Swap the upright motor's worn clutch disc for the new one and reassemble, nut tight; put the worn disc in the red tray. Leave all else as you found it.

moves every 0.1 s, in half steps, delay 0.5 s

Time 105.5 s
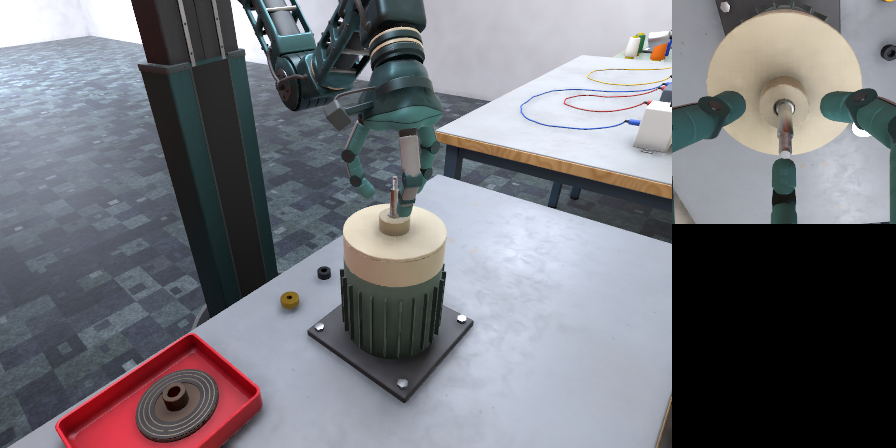C532 R517561370500600499485501599059t500461652i532519652m467519652e486542435

R441528576500504500500
R441546576502504500500
R448566568502504502500
R455582557502504502500
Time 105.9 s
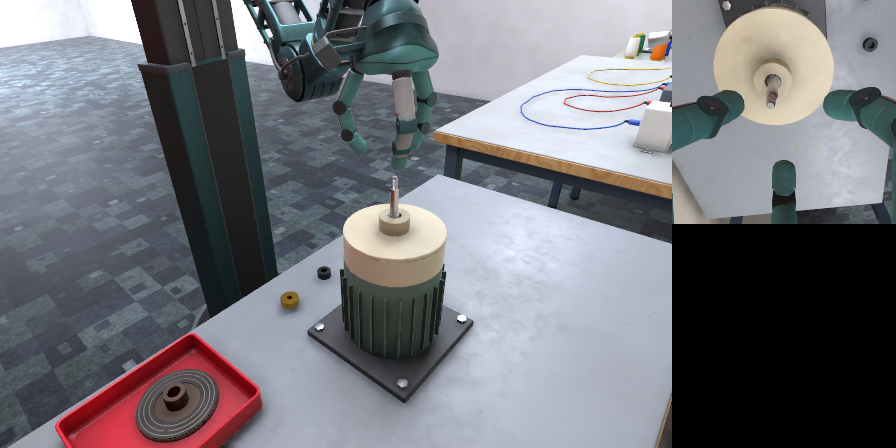C532 R515548372500600500486500599061t500461652i534519652m466519653e488537430

R464594546502504500500
R471600537
R476602529500502500500
R479604526
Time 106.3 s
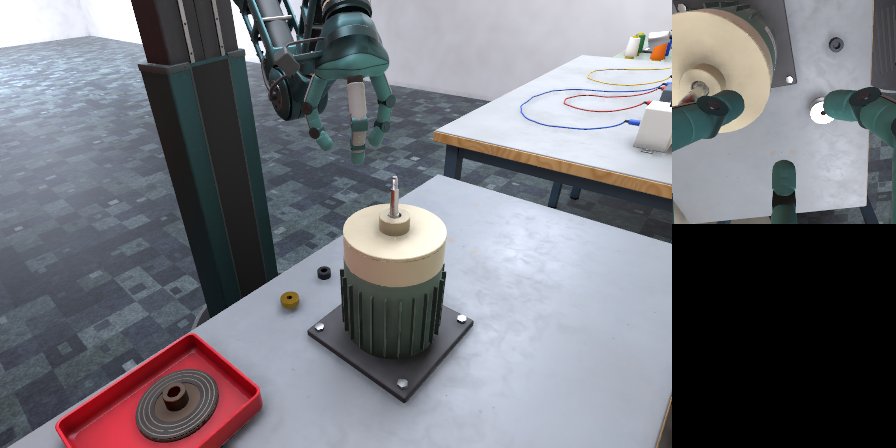C532 R503554389501600499489501599061t500461652i534519652m466519653e481547439

R481606526500502500500
R481606526500504500500
R481596524
R484584520
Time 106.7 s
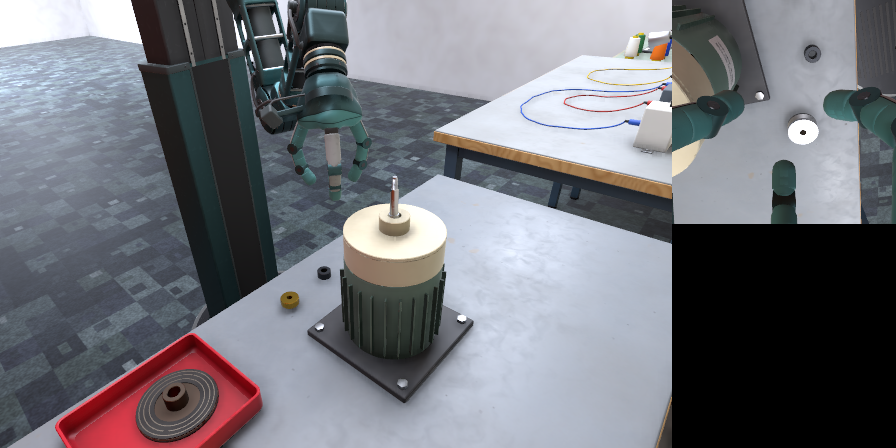C532 R496574398500600500491500600061t500461652i534519652m466519653e471559456

R488562515
R493540509
R498518504
hold
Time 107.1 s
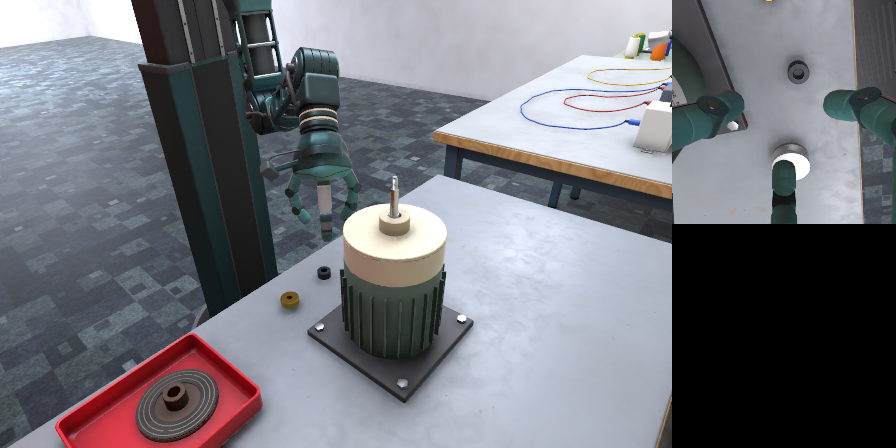C532 R491595403500600500493500600061t500461652i534519652m466519653e462565472

R500500500
hold
R500500500t500502500i498499500m503498500
R500508500t500504500i496498500m505497500
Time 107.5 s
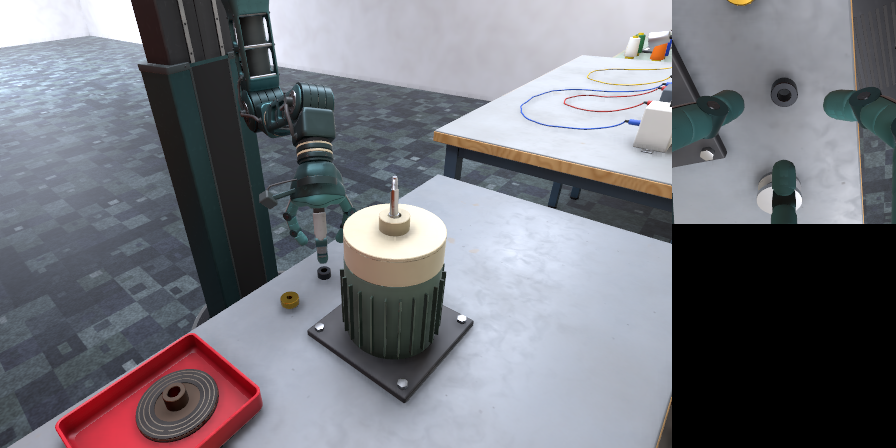C532 R489607406500600500493500600061t500461652i534519652m466519653e458566479

R500520500500502500500
R500534500t500504500i496498500m505497500
R500544500t500504500i496498500m505497500
R500546500t500504500i496498500
R500544500t500504500i496498500m505497500
R500534500t500504500i496498500m505497500
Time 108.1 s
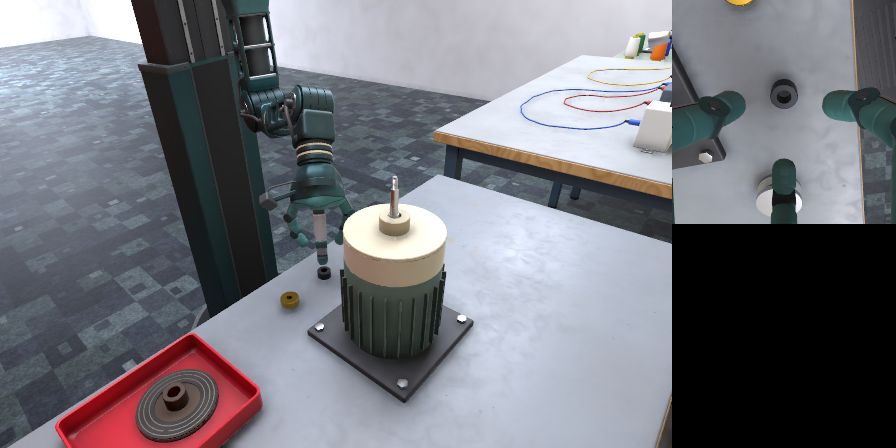C532 R489607406500600500493500600059t500462652i533519652m468519653e457566480

R500526500t500504500i496498500m505497500
R500514500t500504500i496498500m505497500
Rt500504501i496498501m505497500
Rt500504501i496498501m505497500
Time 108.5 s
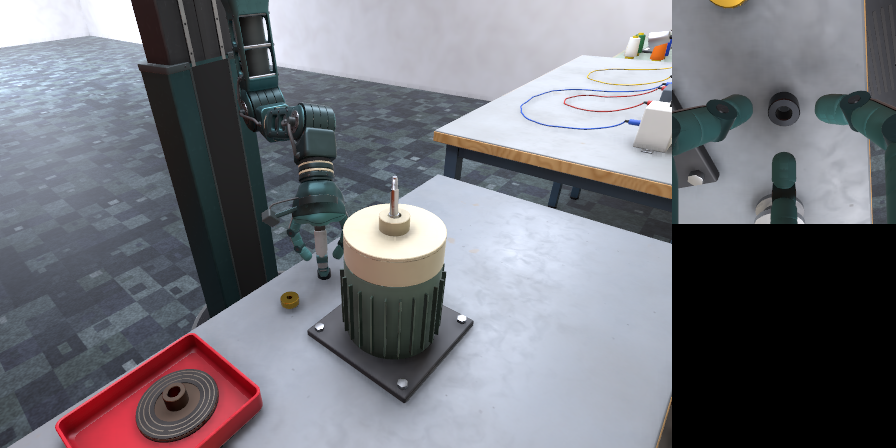C532 R489616406500600500494500600046t500468652i528516652m474515653e457566481

Rt500504500i496498500m505497500
Rt500506500i495497500m505497500
Rt500506500i494497500m505497500
Rt500505500i495497500m505497500
